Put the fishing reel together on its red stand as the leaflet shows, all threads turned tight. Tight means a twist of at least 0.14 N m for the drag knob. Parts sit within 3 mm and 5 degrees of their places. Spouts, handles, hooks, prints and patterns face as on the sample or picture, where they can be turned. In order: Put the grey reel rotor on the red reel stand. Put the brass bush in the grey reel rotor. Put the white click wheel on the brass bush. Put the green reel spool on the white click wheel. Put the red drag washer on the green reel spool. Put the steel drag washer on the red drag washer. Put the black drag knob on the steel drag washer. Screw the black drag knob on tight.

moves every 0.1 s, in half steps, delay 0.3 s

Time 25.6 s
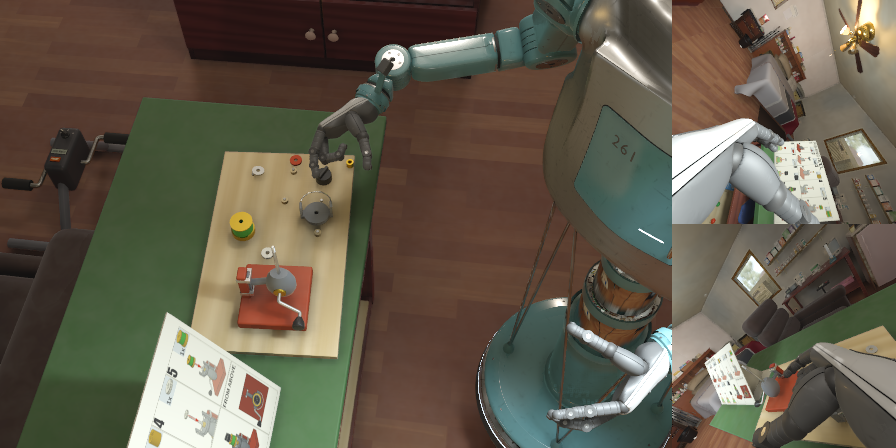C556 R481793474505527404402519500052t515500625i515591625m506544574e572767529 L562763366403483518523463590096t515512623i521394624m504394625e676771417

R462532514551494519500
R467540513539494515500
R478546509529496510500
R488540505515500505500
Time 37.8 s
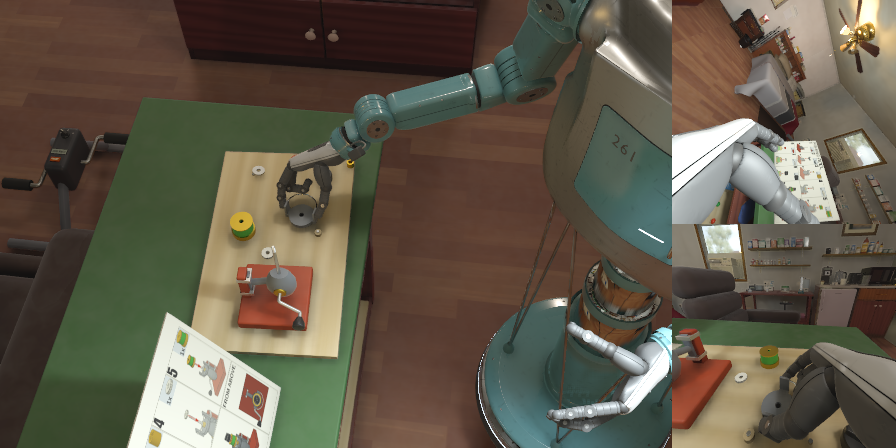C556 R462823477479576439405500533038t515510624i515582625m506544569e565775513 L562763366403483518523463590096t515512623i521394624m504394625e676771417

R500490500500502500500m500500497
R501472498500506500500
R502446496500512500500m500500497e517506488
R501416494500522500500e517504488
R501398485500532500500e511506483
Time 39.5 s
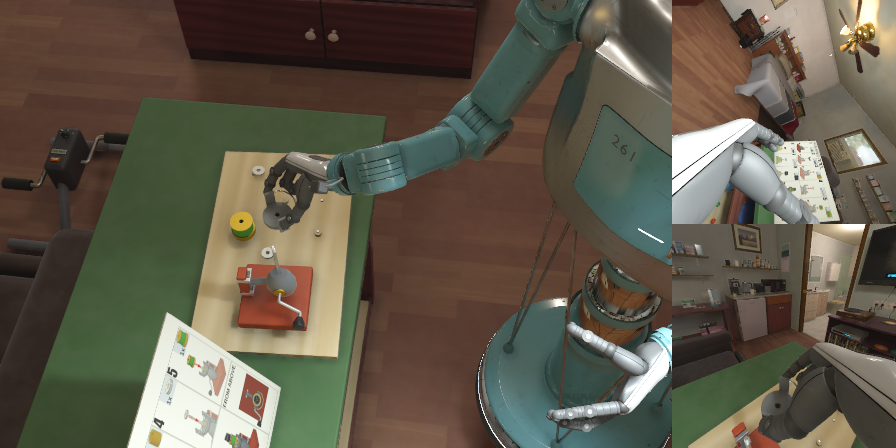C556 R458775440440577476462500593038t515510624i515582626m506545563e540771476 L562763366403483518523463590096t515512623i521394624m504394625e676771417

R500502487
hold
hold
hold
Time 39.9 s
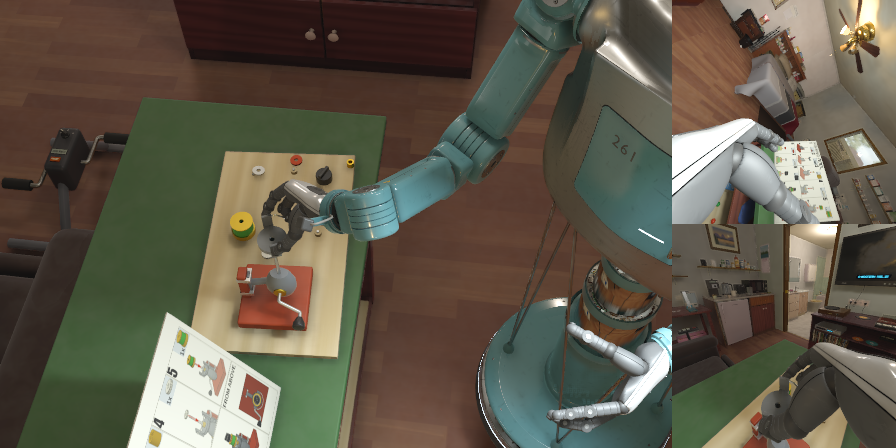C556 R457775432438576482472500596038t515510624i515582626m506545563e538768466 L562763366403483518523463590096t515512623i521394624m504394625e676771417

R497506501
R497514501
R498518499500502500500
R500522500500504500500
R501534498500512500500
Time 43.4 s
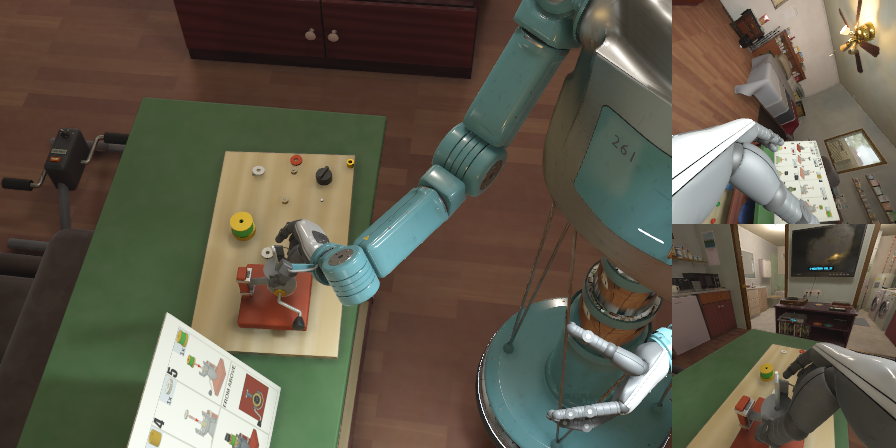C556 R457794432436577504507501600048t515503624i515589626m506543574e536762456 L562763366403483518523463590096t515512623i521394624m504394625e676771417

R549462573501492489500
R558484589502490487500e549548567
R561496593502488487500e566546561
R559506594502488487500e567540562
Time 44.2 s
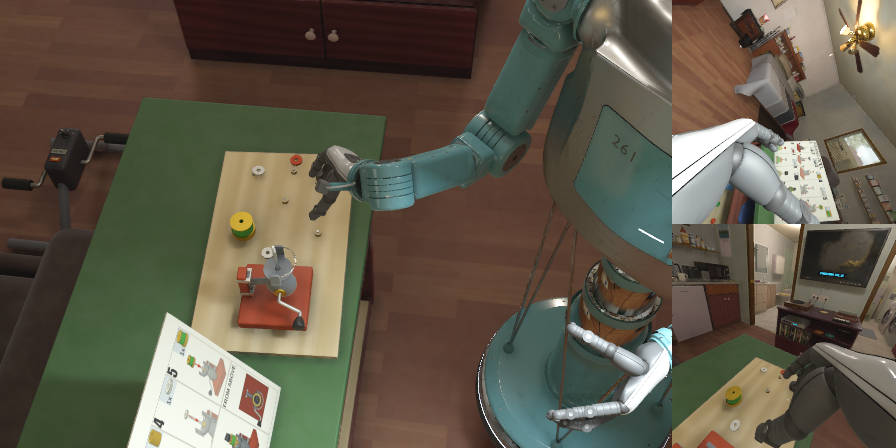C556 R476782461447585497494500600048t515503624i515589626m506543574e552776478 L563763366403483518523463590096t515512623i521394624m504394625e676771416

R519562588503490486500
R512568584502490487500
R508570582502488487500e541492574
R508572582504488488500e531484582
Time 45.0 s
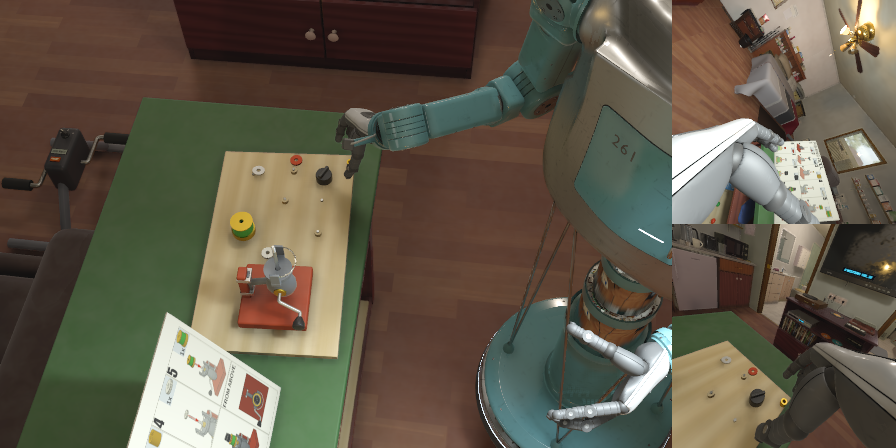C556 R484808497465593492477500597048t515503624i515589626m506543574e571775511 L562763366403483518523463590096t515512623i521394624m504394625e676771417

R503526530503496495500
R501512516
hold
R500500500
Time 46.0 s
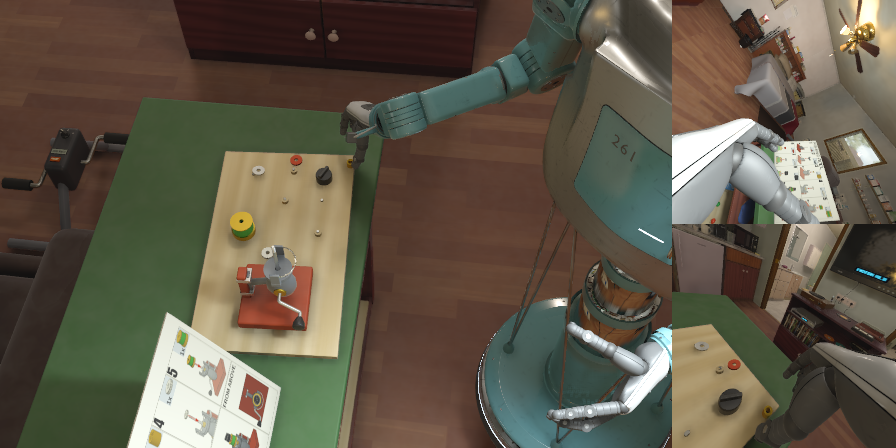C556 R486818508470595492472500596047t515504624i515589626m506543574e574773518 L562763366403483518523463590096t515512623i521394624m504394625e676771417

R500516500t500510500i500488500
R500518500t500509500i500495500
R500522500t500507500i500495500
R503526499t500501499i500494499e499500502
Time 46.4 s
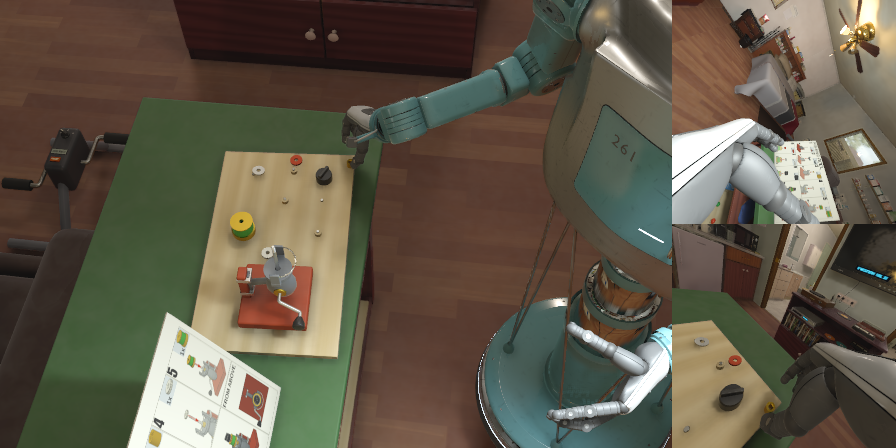C556 R486821508470595492472500596027t515517625i515575626m506543574e575773517 L562763366403483518523463590096t515512623i521394624m504394625e676771417

R501530498t500500499i500497500
R500528500t500502500i500497500
R500516500t501507499i501495499m500500498
Rt500499501i500501500m500500501
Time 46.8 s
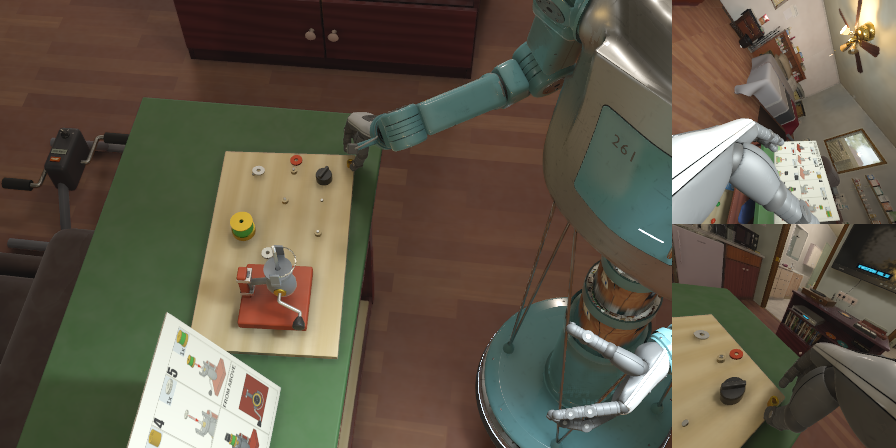C556 R486827508470595492472500596019t515522624i515568625m506543574e574773517 L562763366403483518523463590096t515512623i521394624m504394625e676771417

Rt500500501m500500501
Rt499498501m500500501
hold
Rt500506500i500495500
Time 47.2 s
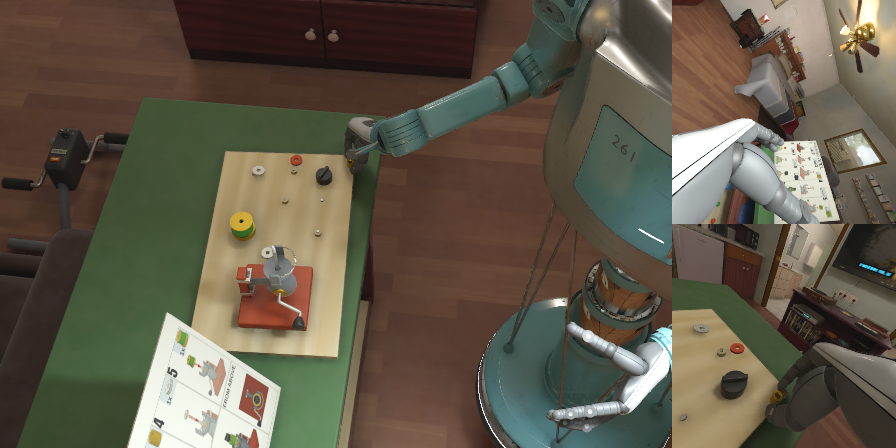C556 R486829508470595492472500596017t515524624i516568625m506543574e574774516 L562763366403483518523463590096t515512623i521394624m504394625e676771417

Rt500507500
Rt500507500i500495500
Rt500506500i500495500
Rt500506500i500495500
Rt500506500i500494500
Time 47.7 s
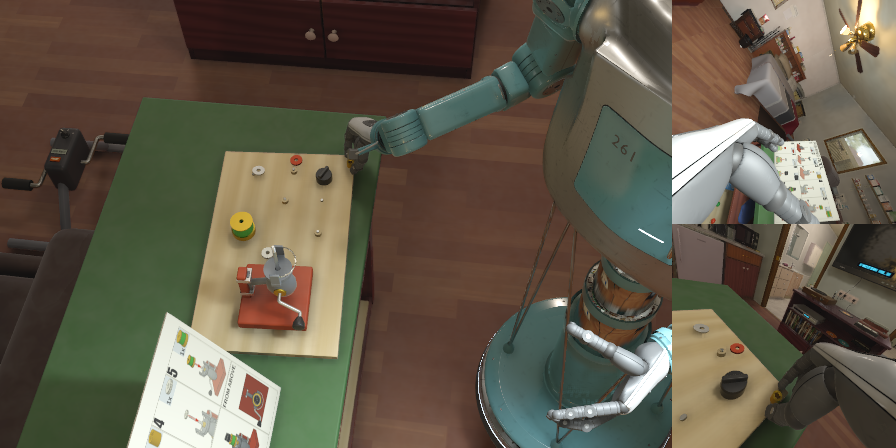C556 R486829508470595492472500596011t515529625i516565626m506543574e575774516 L562763366403483518523463590096t515512623i521394624m504394625e676771417

Rt500506500i500494500
Rt500502499i500498499
Rt500505498i501495498m500500498
Rm500500497
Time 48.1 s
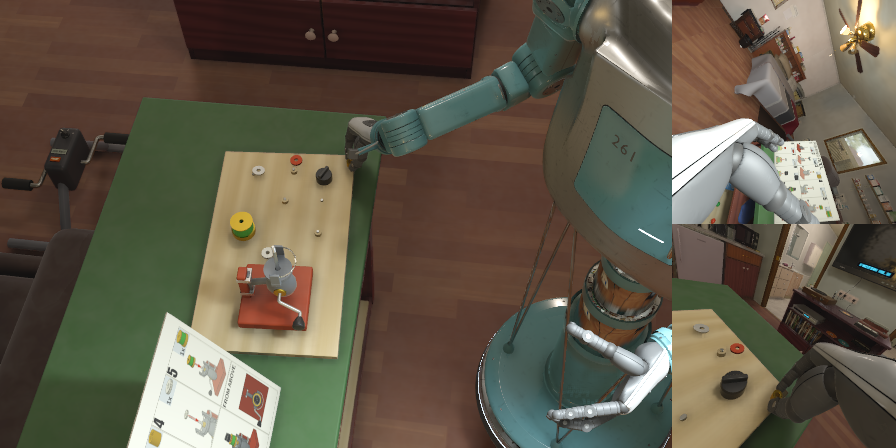C556 R486829508470595492472500596002t515535625i516561626m506543574e574774516 L562763366403483518523463590096t515512623i521394624m504394625e676771417

Rt500507498i501494499
Rm500500497
hold
Rm500500497
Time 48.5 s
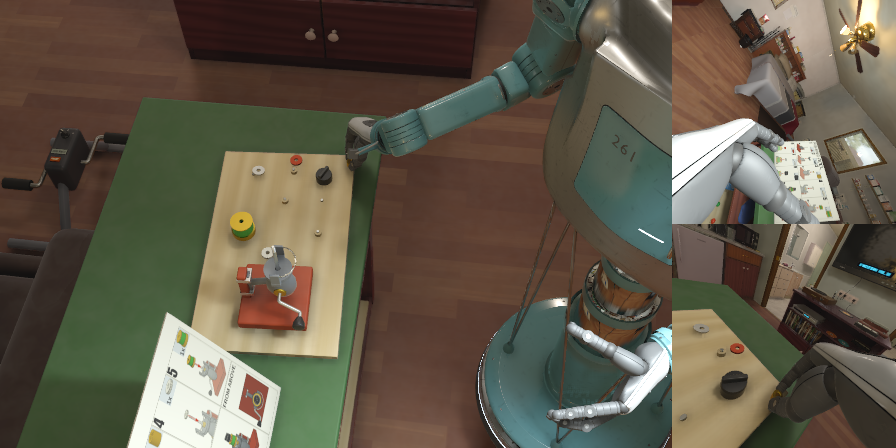C556 R486829508470595492472500596002t515535625i516560625m506544572e574774516 L562763366403483518523463590096t515512623i521394624m504394625e676771417

hold
R500498500
R500482500500498500500
R499460497500494500500
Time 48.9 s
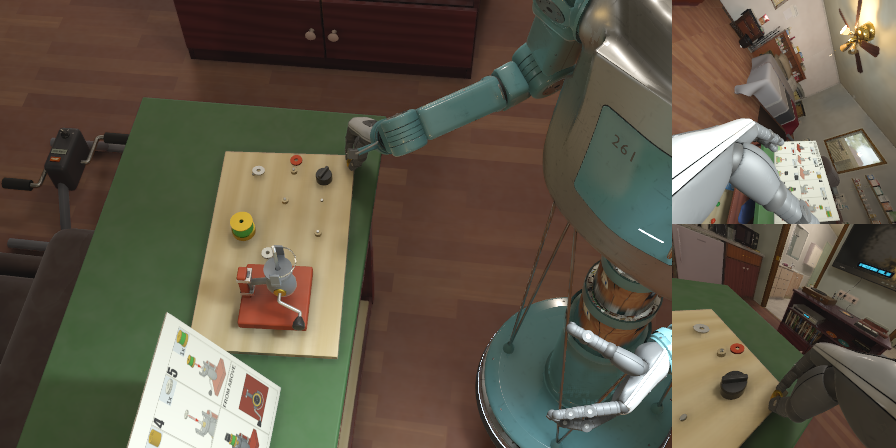C556 R486829508470595492472500596001t515535625i516560626m506544569e574774516 L562763366403483518523463590096t515512623i521394624m504394625e676771417

R493436483500484500500
R486420466500476500500e483490525
R475420443500470500500e467492517
R468430424500466500500e452498503
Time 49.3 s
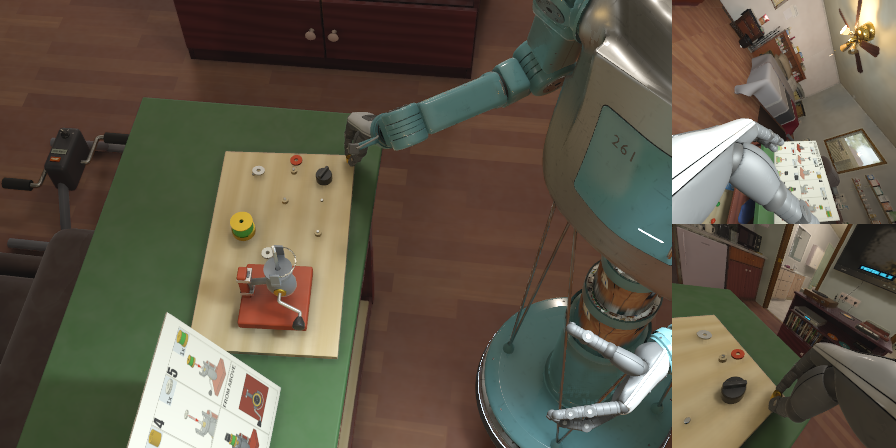C556 R486821506471595490467500594001t515535625i516560626m506544569e575773518 L562763366403483518523463590096t515512623i521394624m504394625e676771417

R463442412500466500500e443502489
R463448408498466499500
R461450407498464499500
R461452407500464500500
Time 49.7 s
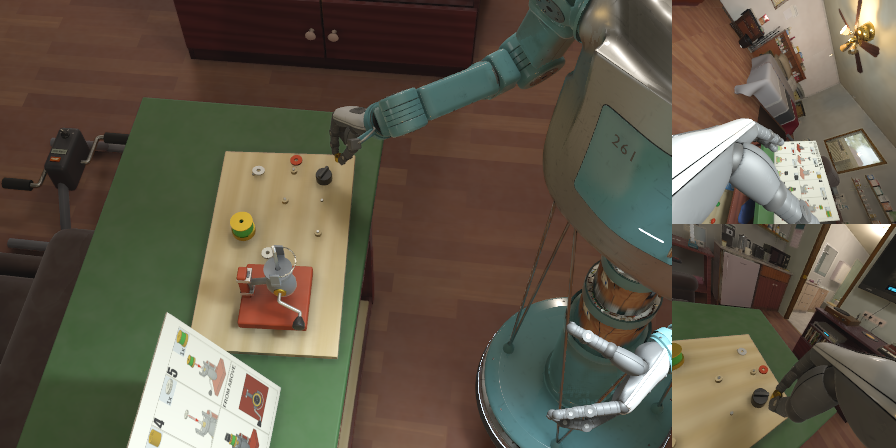C556 R480806491474595484446499584001t515535625i516560626m506544569e566772520 L562763366403483518523463590096t515512623i521394624m504394625e676771417

R461452407500464500500
R461450407500464500500e428490469
R461450407498466499500e428486465
R461450407498466499500e432484457
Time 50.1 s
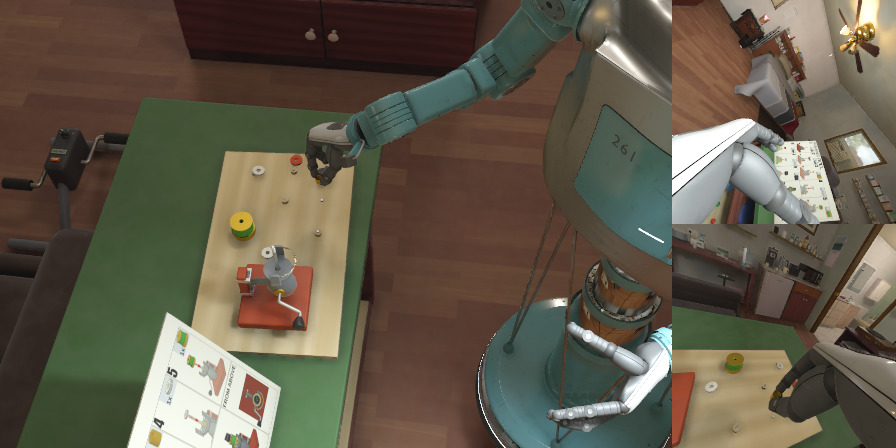C556 R471795471479595478426500567001t515535625i516560626m506544569e552772513 L562763366403483518523463590096t515512623i521394624m504394625e676771417

R462454405500464500500e435482452
R461458407499464502500e439480452
R465468413497468501500
R469480422498472499500
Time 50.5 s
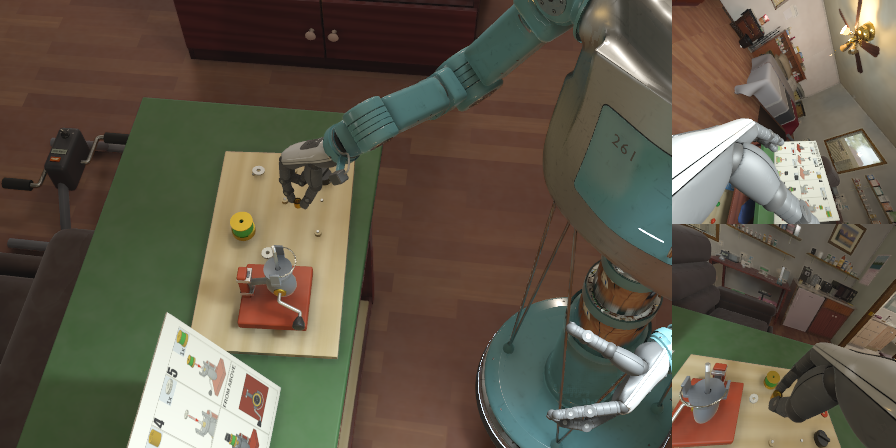C556 R463785451486595473411500546001t515535625i516560626m506544569e536769504 L562763366403483518523463590096t515512623i521394624m504394625e676770417

R476492441500478500500
R484498461499486502500
R494502481497492501500
hold
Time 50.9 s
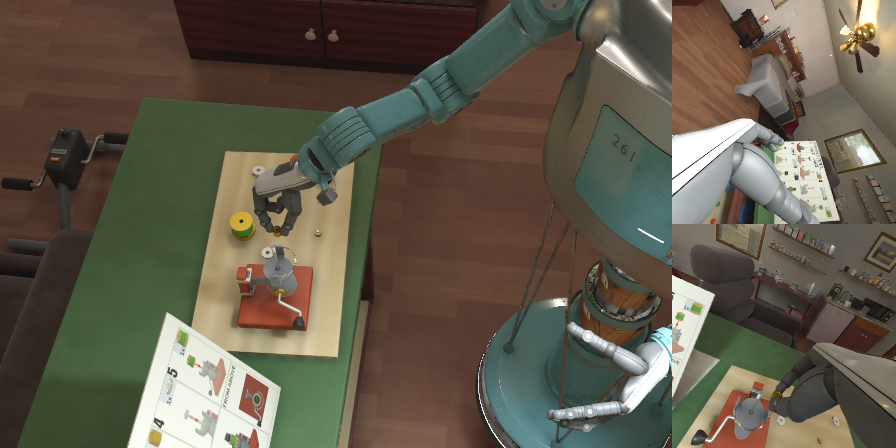C556 R457780435492595471404500527001t515535625i516560626m506544569e527765494 L562763366403483518523463590096t515512623i521394624m504394625e676771417

Rt502506499i501493498
R499500502
hold
hold
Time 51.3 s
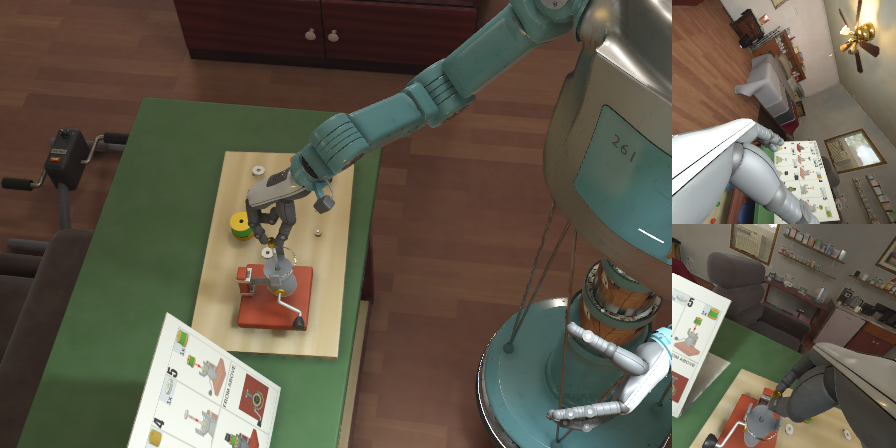C556 R456780432493595470403500523001t515535625i516560626m506544569e527764493 L562763366403483518523463590096t515512623i521394624m504394625e676771417

R500506500
R502512501
R502514501
R500516500
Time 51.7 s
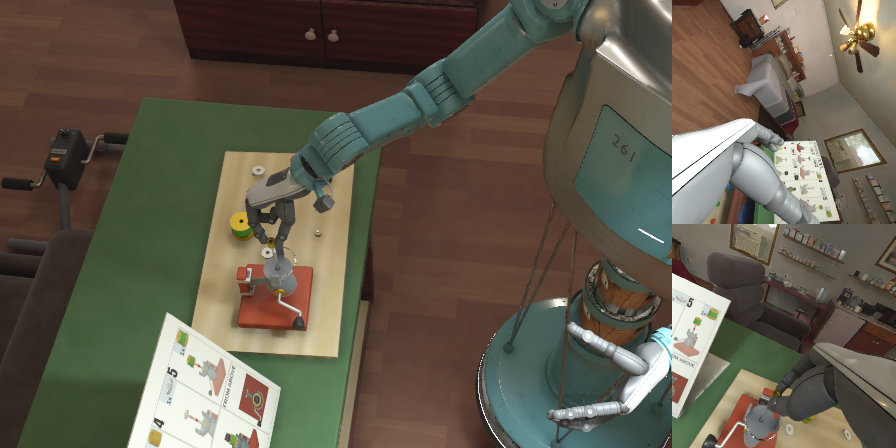C556 R456781432493595470403500523001t516535625i516559626m506544569e527764494 L562763366403483518523463590096t515512623i521394624m504394625e676771417

R500526500
R500538500t500506498
R500546500
R500546500
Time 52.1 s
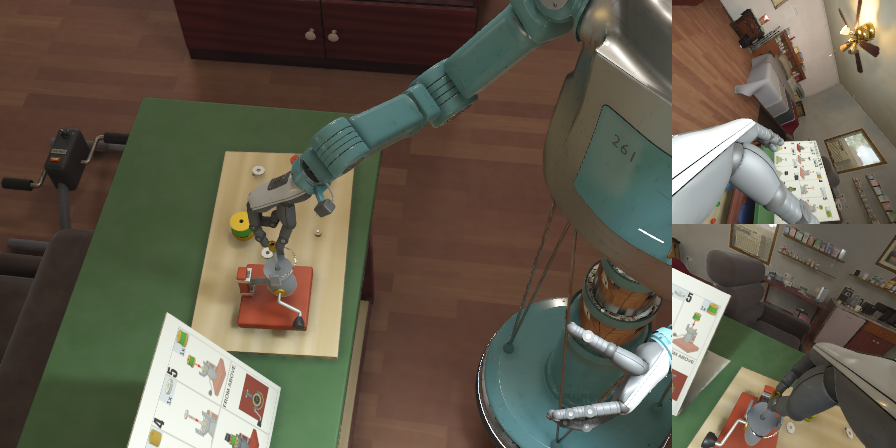C556 R456785433493595470403500523001t516535625i516559626m506544569e528765494 L562763366403483518523463590096t515512623i521394624m504394625e676771417

R500546500
R500546500
R500536500e506504505
R502524501
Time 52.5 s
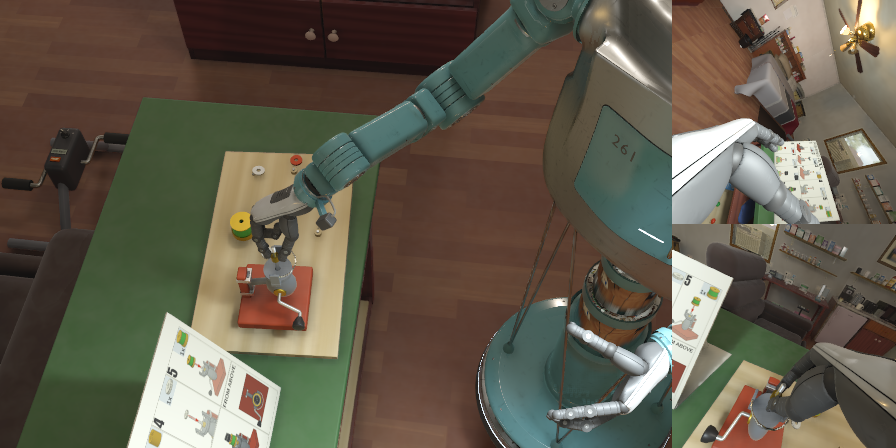C556 R456795433493595470403500523002t516535625i516559626m506544568e531767495 L562763366403483518523463590096t515512623i521394624m504394625e676771417

R500512500
R500506500
hold
hold
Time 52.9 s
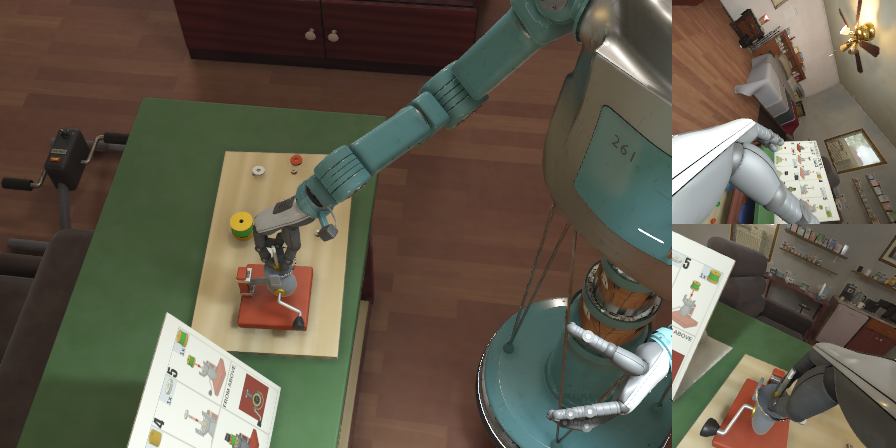C556 R456800433493595470403500523002t516535625i516559626m506544568e533768495 L562763366403483518523463590096t515512623i521394624m504394625e676771417

hold
R500500500t499505499i500496499
R497500501t500502500i500498500
R497498501t500499500i500501500
R497496501i500501500
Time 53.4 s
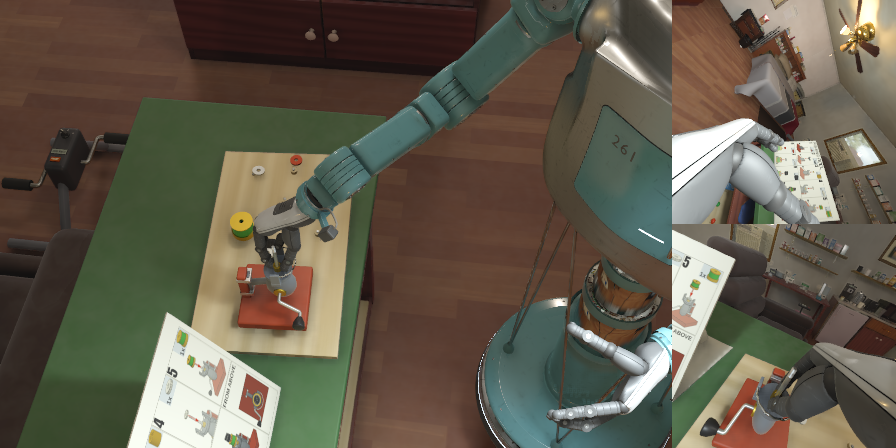C556 R456800433493595470403500523002t516535625i516559626m506544568e533768495 L562763366403483518523463590096t515512623i521394624m504394625e676771417

R497482501t500498500i500502500
R498466499t501498500i500503500
R500462500t500495499i499505499m500500501
R500466500t500496499m500500502
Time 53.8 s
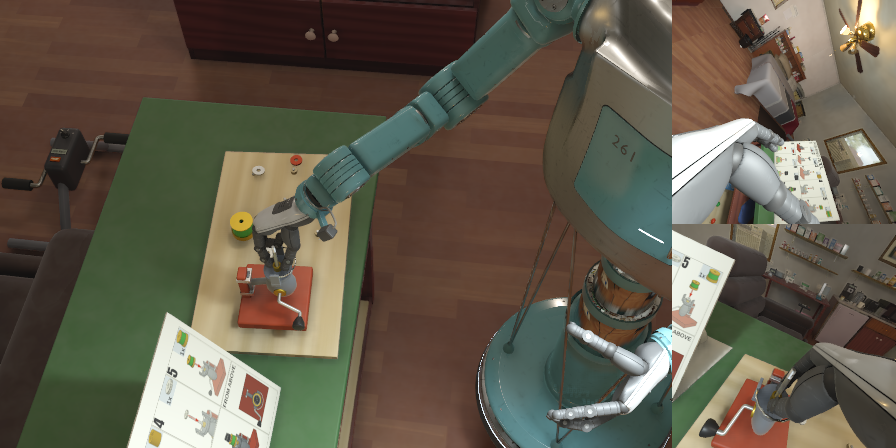C556 R456799433493595470403500523004t516533625i516560626m506544568e532768495 L562763366403483518523463590096t515512623i521394624m504394625e676771417

R500480500t499498499i499502499m500499503
Rm500499503
Rm500500502
Rm500500502
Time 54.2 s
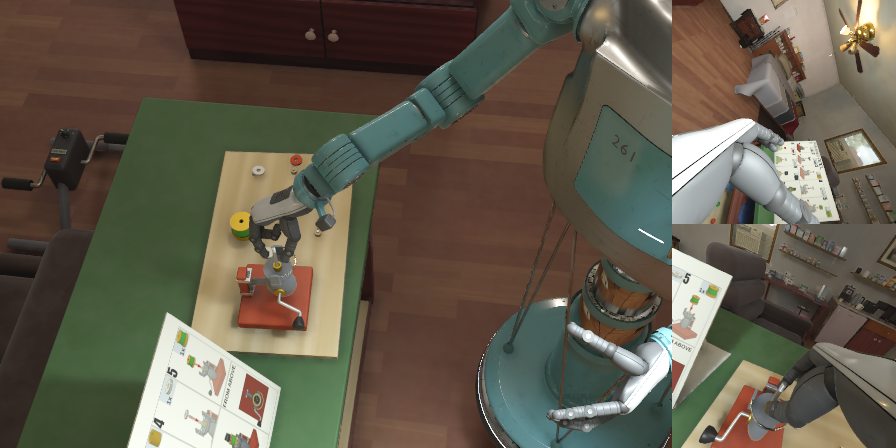C556 R456792433493595470403500523010t516529624i515564625m506543570e530767495 L562763366403483518523463590096t515512623i521394624m504394625e676771417

hold
R500500500t500499501i500502501m500500502
Rt499491502i499512502
Rt499476502i499526502
Rt500465499i500534499
Rt501467497i501530497m500501500
hold
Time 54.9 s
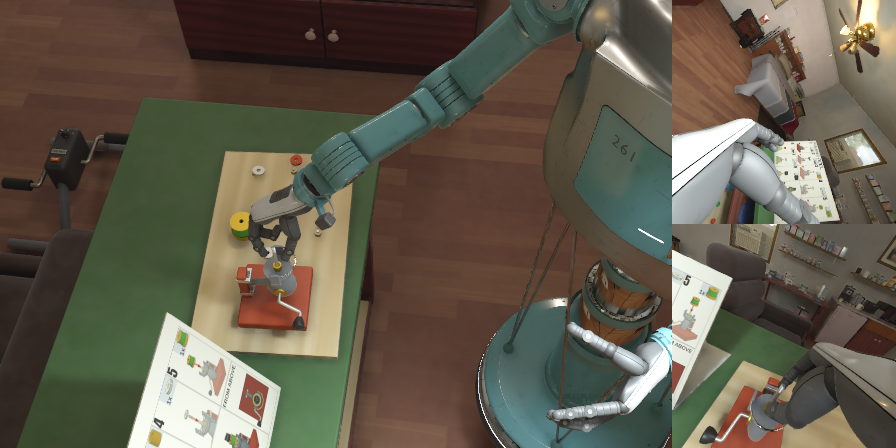C556 R456792433493595470403500523017t515525626i515571627m507543574e530767495 L562763366403483518523463590096t515512623i521394624m504394625e676771417

hold
hold
hold
R497486505503500499500t500505501i500494501
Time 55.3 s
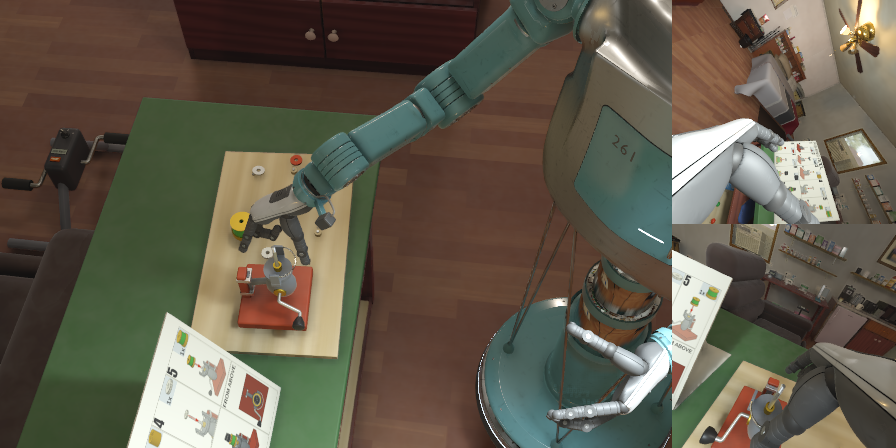C556 R456792433493595470403500523069t515490624i515604624m507544574e530767495 L562763366403483518523463590096t515512623i521394624m504394625e676771417

R494476517504496500500t500510501i500488501
R480484544510488498500t500514501i500487501
R471508568517482497500t500512498i500492499
R470546570520478496500t500511493i500492491
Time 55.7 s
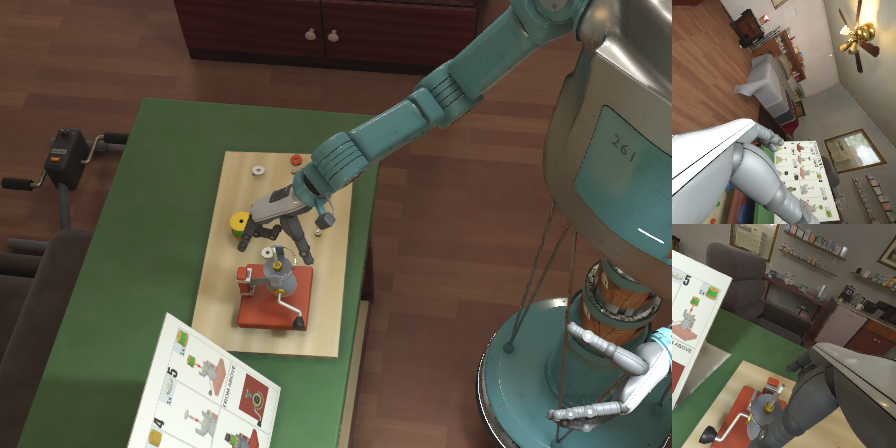C556 R455790434493595471403500523067t515490624i515600625m507544574e529766496 L562763366403483518523463590096t515512623i521394624m504394625e676771417

R476578557521476497500t500512485i500490484
R480594544521478499500t500511484i500490483
R485598535520478501500t500510488i501491489e501494516
R488590530517480502500t501509495i501495498
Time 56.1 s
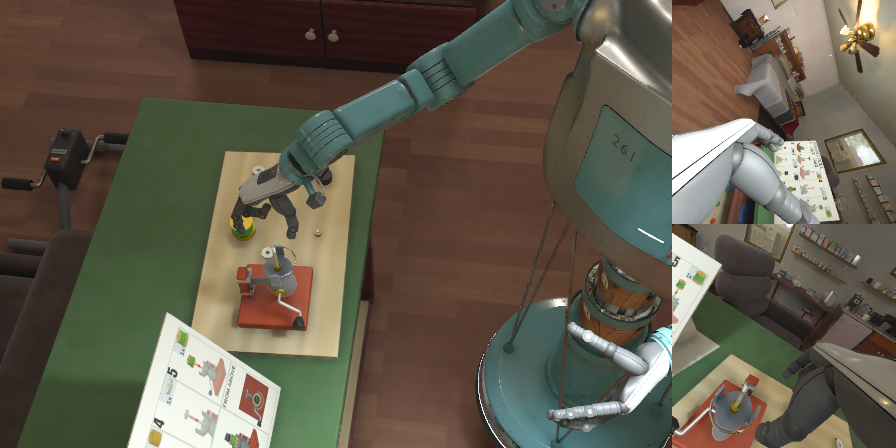C556 R450796447498598482400500509043t516507621i515585622m507544574e527763505 L562763366403483518523463590096t515512623i521394624m504394625e676771417

R489578526515484501500t500502499i500500501m500500499
R493558519511488501500t500502500i500498500m499500500
R496536512506492501500t500503499i500495498
R497518505i500499498m500500501
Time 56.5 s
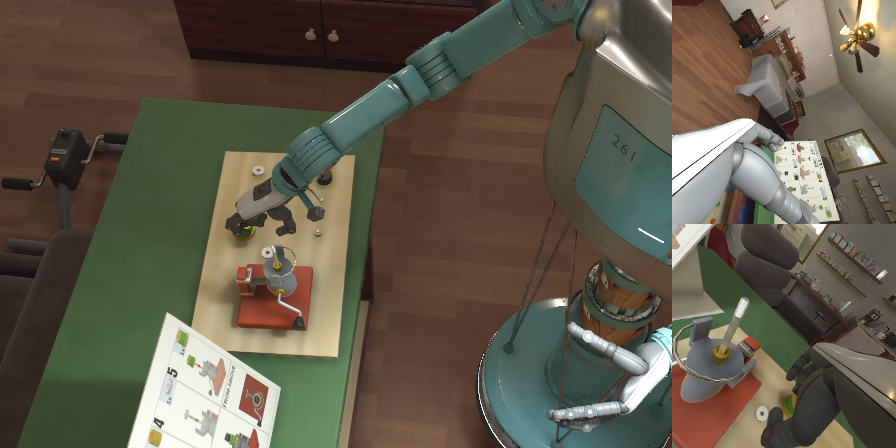C556 R447815455500600496400500494025t516519607i516575609m507544574e527762506 L562763366403483518523463590096t515512623i521394624m504394625e676770417

R499506502i501497499
Rt500498500i500499500
Rt500499500i500497500m500500497
Rt501501500m500499500
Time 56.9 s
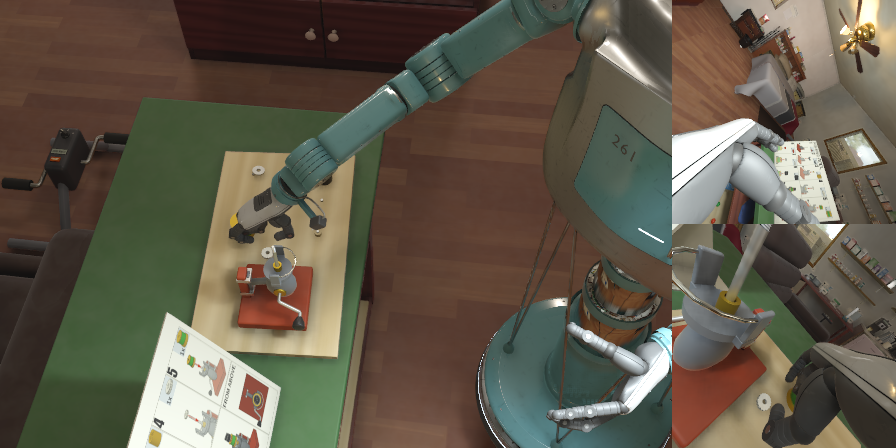C556 R446822457500600500401500489021t516522606i517573607m506544574e527762505 L562763366403483518523463590096t515512623i521394624m504394625e676770417

R500508500t500502500m500500499
R501522498t500501500m500500501
R501536498t500501500i500498500
R500546500i500500501m500500501
